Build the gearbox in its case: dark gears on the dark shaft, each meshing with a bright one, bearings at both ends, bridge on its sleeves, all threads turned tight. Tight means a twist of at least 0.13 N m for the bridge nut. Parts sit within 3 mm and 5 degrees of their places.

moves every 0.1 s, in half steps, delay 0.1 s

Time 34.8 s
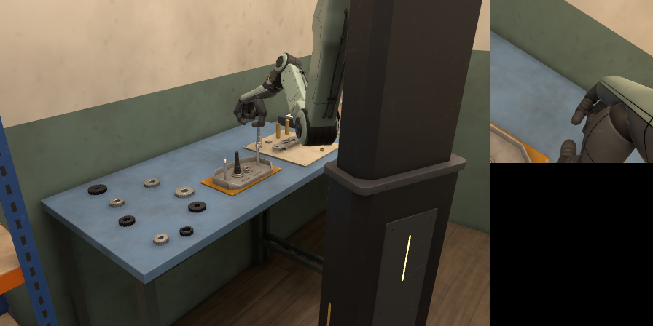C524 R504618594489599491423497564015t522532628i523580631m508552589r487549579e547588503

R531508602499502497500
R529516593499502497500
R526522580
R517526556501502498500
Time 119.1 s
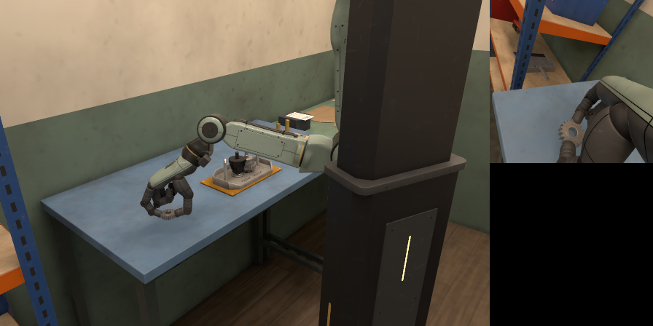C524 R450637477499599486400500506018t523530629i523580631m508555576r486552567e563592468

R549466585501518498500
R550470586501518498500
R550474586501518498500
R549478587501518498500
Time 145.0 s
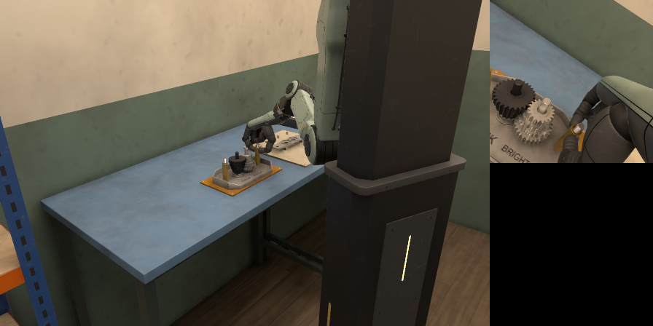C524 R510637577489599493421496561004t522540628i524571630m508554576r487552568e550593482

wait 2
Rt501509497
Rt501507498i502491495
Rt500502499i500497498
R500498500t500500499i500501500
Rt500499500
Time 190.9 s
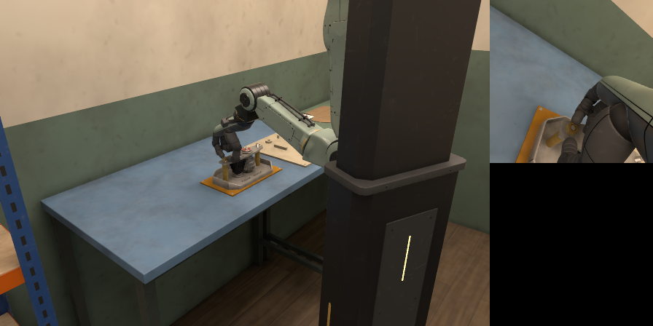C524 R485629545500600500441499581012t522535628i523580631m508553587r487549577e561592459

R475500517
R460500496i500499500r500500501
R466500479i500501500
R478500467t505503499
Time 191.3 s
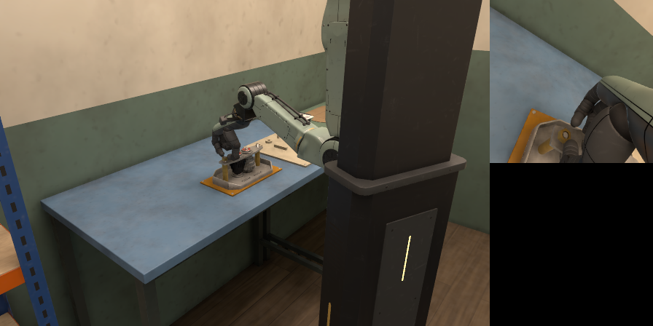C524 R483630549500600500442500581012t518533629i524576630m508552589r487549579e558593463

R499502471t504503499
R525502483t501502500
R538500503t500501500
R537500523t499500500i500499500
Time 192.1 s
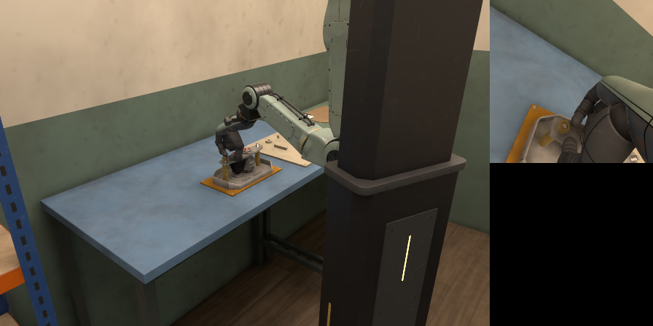C524 R486630549499600500441500581009t522536629i523576630m508552589r487549580e559592461

R467500477i500501500
R477500465t506504499
R500502469
R525502483
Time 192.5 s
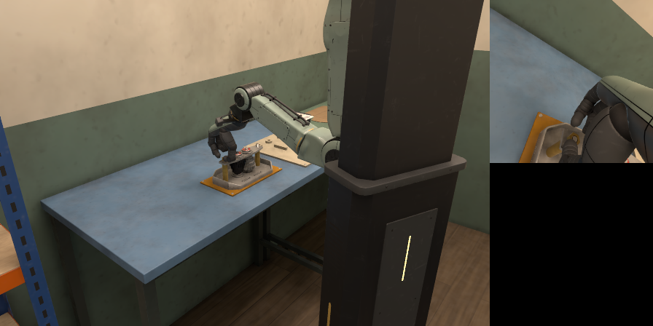C524 R481630545500600500441500581010t521535629i523577630m508552589r487549580e559593463

R536500503
R536500525t499499500i500499500
R522502533
R497502531i500496499
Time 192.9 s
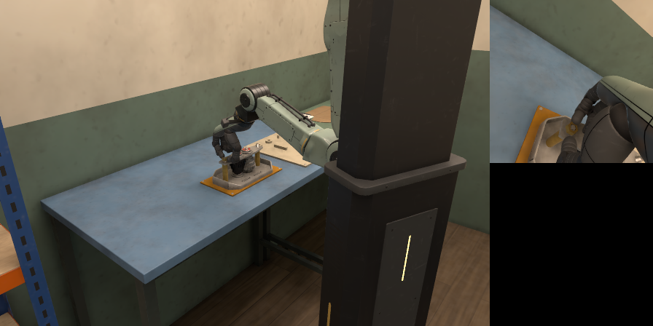C524 R486630546499600500441499581010t523537629i523580631m508552589r487549580e561592459

R472500518
R460500496
R467500477t501501500i500501500
R477500465t506503499
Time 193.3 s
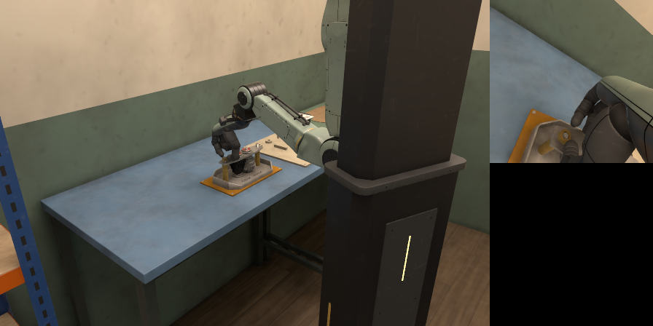C524 R483630549500600500442500581012t517533630i523576631m508552589r487549580e558593463

R500502469t505504498
R525502483t502502499
R537500504t500501500i500499500
R536498525t499500500i500499500
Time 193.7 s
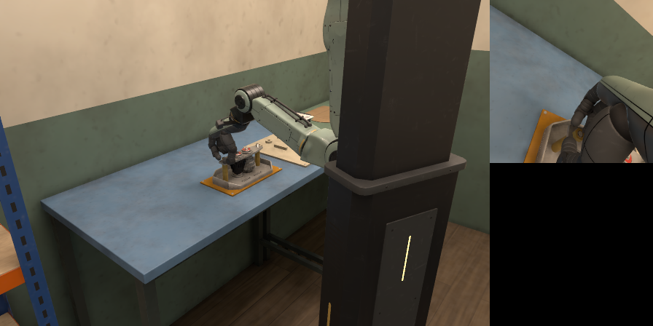C524 R483630543500600500441500581009t523536628i523578631m508552589r487549580e562592460

R520502532i500495498
R495502530
R472500518
R462500497i500500501
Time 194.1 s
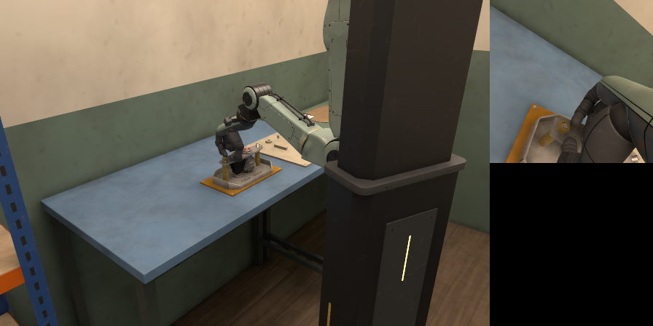C524 R486630549499600500441500581009t522536628i524576630m508552589r487549580e559592461

R467500477i500501500
R477500465t506503499
R497502470t505503499
R523502482
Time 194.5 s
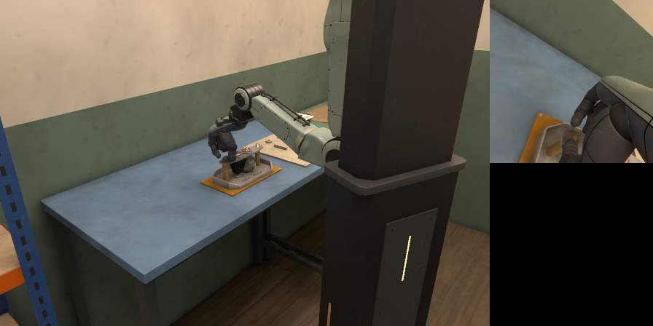C524 R481630546500600500441500581010t521535629i524577630m508552589r487549580e559593463

R538500503t499500500
R537500523t499500500
R522502533i500495499
R496502533
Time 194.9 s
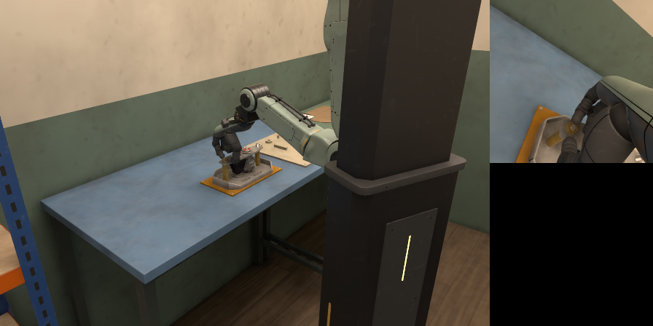C524 R486630546499600500441499581010t522536629i523580631m508552589r487549580e561592459

R472500518
R460500496i500501500
R467500477i500501500
R477500465t506503499
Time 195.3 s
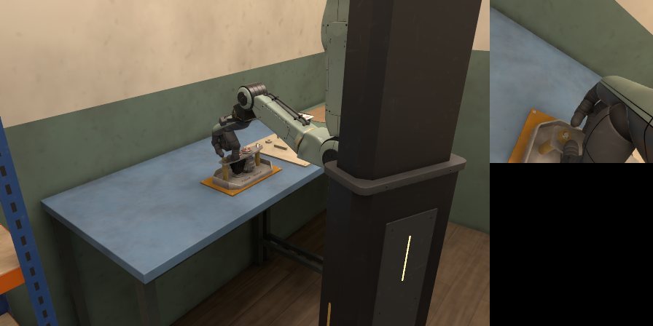C524 R483630549500600500442500581012t517533630i523576630m508552589r487549580e558593463

R499502471t505504498
R524502484t502502499
R537500502t499500500
R537498523t499499500
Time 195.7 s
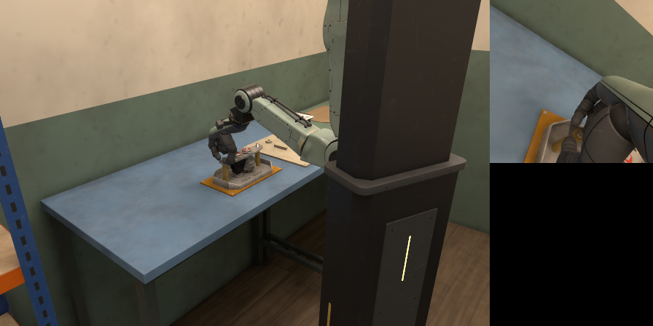C524 R483630544500600500441500581009t523537628i524577631m508552589r487549580e562592460

R520502532i500495498
R495502530
R472500518i500499500
R462500497
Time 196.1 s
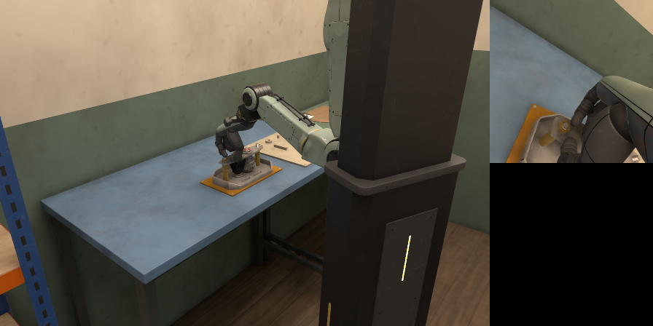C524 R486630549499600500441500581009t522536628i524576630m508552589r487549580e559592461

R467500477
R476500466t506503499
R496502481
R517502506
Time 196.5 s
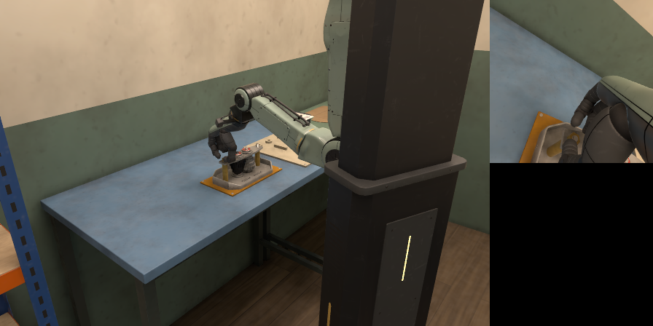C524 R481630545500600500441500581010t522535629i523576630m508552589r487549580e559593463

R524500515t499500500
Rt499500500
hold
hold
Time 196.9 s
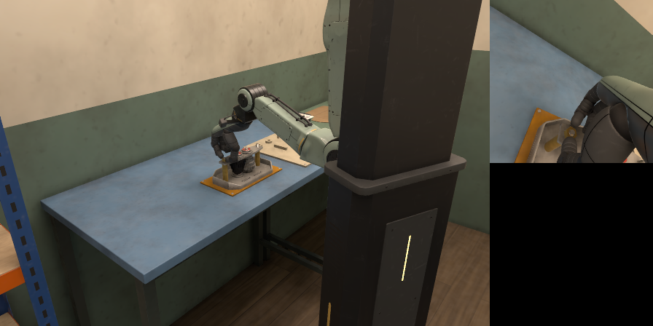C524 R484630547499600500442500581009t522536629i523576630m508552589r487549580e560592461

hold
hold
R487500490
R478500479
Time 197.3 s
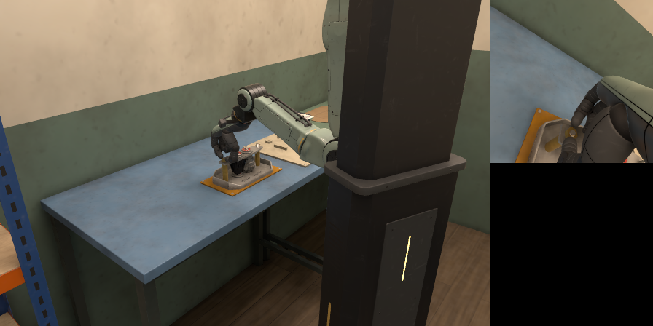C524 R484630547500600500442500581009t522536629i523576630m508552589r487549580e560592461

R497500482
R525500490
R537500509
R535500527
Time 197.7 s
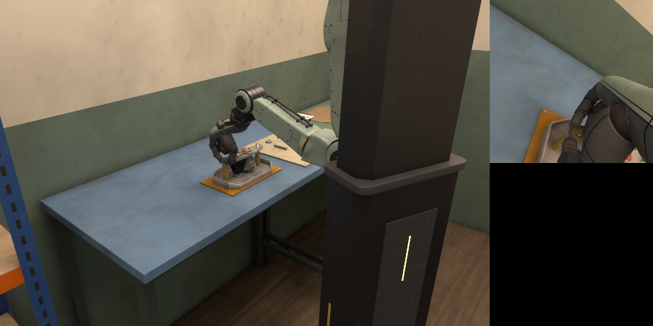C524 R482631543500600500442500581009t522536629i523577630m508552589r487549580e562592460

R517502534i500495498
R493502531i500496499
R470500514i500499500
R460500492
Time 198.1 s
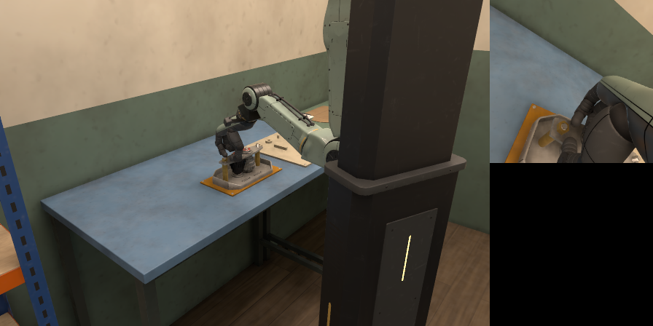C524 R486630550499600500441500581009t522536629i523576630m508552589r487549580e559593461

R469500474i500501500
R481500467t506503498
R503502473t504503498
R526502485
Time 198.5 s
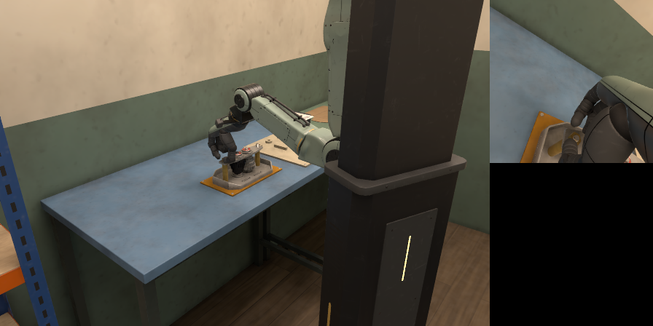C524 R481630545500600500442500581010t522536629i524577630m508552589r487549580e560593462

R537500504t499500500
R537498523
R520502532i500495499
R495502530i500495499
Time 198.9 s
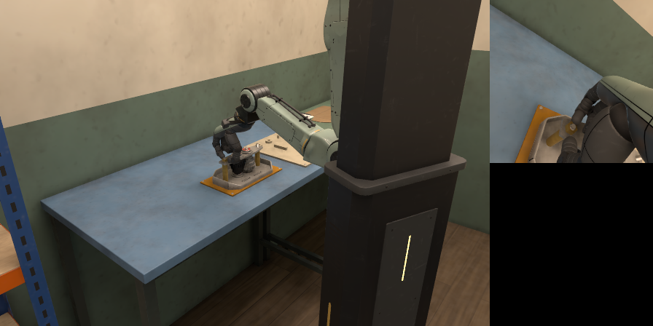C524 R486630546499600500441499581010t522536628i523580631m508552589r487549580e561592459

R472500518i500499500
R461500499
R467500477
R476500466t506503499
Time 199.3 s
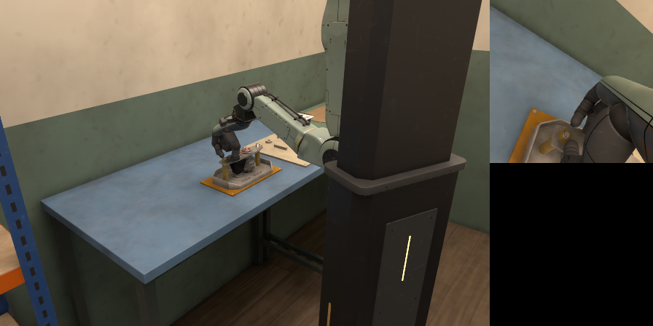C524 R483631549500600500442500581011t517534629i523576631m508552589r487549580e558593463

R497502470t506503499
R522502480t502501500
R537500502
R537498521t499500500
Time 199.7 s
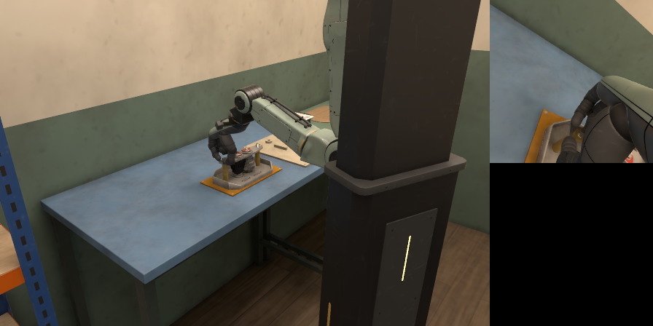C524 R482631543500600500442500581009t523537629i523576631m508552589r487549580e562592460

R525502532i500496498
R501502532
R476500520
R461500502
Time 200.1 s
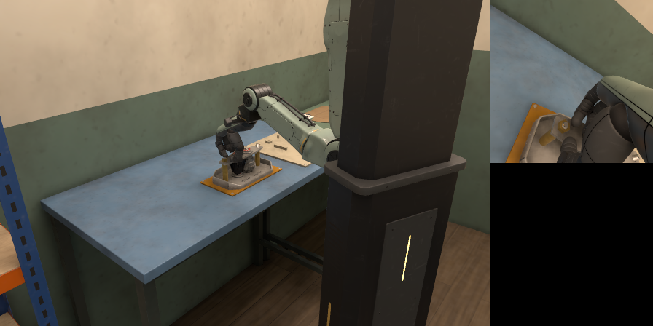C524 R487631548499600500441500581009t523536629i523577631m508552589r487549580e559592461

R465500481
R473500467
R496502469t505505498
R520502479t502502499
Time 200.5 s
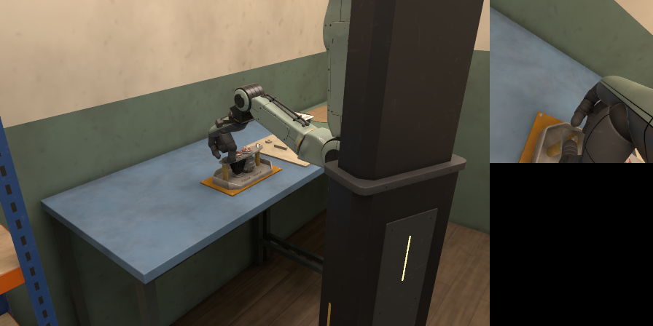C524 R481631546500600500441500581010t521535629i523576630m508552589r487549580e559593463

R534500498t500500499
R537498516t499499500
R529500530
R508502533
